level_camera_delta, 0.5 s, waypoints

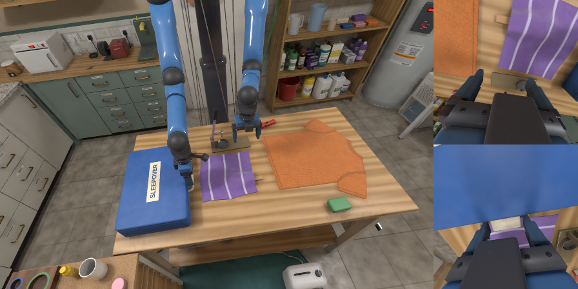R -184 748 475, 0 100 0, -13 0 99, 72. L 77 666 610, 0 100 0, -99 0 -14, 94. Base. Camera 837, -6 75 65, 100 8 0

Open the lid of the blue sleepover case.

R500503500500500500496 L500500500 B500500500
